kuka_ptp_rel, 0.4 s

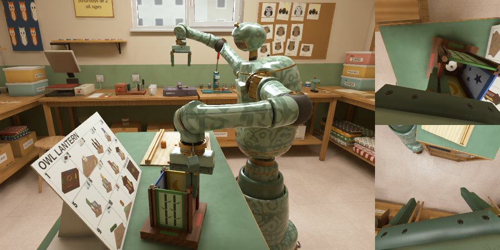R joints 153 45 -122 78 -105 131 -146, 504 -341 396, 1 2 -100, 82 57 2, 110. L joints 109 100 -99 85 -126 107 34, 337 660 114, 0 1 -100, 99 -12 0, 3. Torso joints 259. Base. Camera 289 1186 481, 11 -94 -31, -99 -11 0

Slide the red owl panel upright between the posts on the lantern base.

R: PTP_REL {A1 0.05, A2 0.04, A3 0.01, A4 0.07, A5 -0.01, A6 0.01, A7 0.03}
L: PTP_REL {A1 0.00, A2 0.03, A3 0.11, A4 0.00, A5 -0.08, A6 0.14, A7 -0.09}
L: GRIP(26.9)
